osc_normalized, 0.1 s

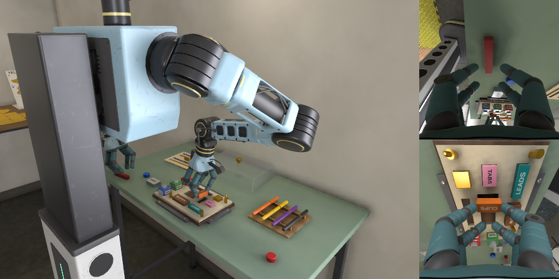R 283 -4 54, -7 17 -98, -100 1 8, 35, tips 19 -26 131, 19 25 131, -19 12 128, -19 -13 128. L 200 330 44, 6 -34 -94, 99 16 0, 35, tips 19 26 131, 19 -25 131, -19 -25 131, -19 25 131. Base. Camera -318 -652 557, 67 66 -35, 70 -71 0

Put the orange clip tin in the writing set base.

[-0.002, -0.003, -0.003, 0.000, 0.000, 0.000, 0.65, 0.000, -0.011, 0.000, 0.000, 0.017, 0.006, 0.000, 0.019, 0.014, 0.000, -0.019, 0.014, 0.000, 0.000, 0.000, 0.000, 0.000, 0.000, 0.38, 0.000, 0.000, 0.000, 0.000, 0.000, 0.000, 0.000, 0.000, 0.000, 0.000, 0.000, 0.000, 0.000, 0.000, 0.000]
